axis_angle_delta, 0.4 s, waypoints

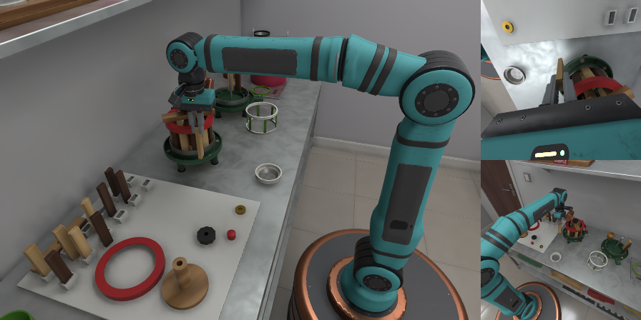R 544 -345 1022, 0 0 -100, 91 -42 0, 10. Base. Camera 600 414 1499, -18 -76 -62, -97 25 -2

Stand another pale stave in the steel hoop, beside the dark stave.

position: -10.9 -11.1 0.9; rotation: -0.02 0.00 1.00 12.8; gripper: 0.0
base: 0.0 0.0 0.0
